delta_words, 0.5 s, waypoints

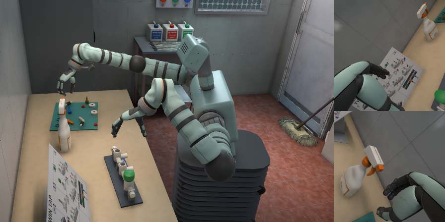R -404 745 1389, 1 100 0, -74 1 -67, 24, tips 13 21 104, 20 57 105, 5 58 105. L -72 644 937, 1 100 0, 100 -1 2, 81, tips 13 10 103, 18 -89 104, 3 -90 105. Base. Camera 973, 4 50 86, 100 -8 0

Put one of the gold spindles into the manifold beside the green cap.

R left 35 down 140 away 38 cw 4 open 1t500499500i500500500m500500500 L right 0 tipaway 0 B500500500
